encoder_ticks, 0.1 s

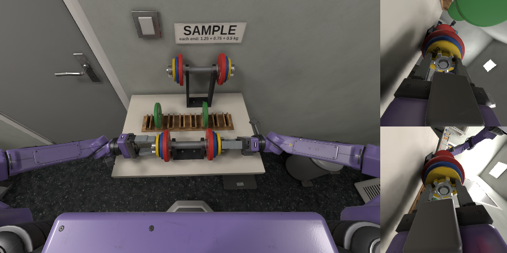R joints 90 70 48 113 33 -64 115, 374 -126 917, -2 100 0, -54 -2 84, 58. L joints 96 73 40 115 35 -63 -18, 367 141 916, 3 -100 0, 30 1 95, 58. Torso joints 737. Base. Head 0 57. Camera 121 1 1439, 54 0 -84, 0 -100 0
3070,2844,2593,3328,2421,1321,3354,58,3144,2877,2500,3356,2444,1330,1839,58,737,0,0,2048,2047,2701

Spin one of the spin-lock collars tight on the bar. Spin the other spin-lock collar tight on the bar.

3136,2819,2512,3328,2469,1308,3783,44,3082,2896,2572,3359,2406,1336,1401,44,737,0,0,2048,2047,2700
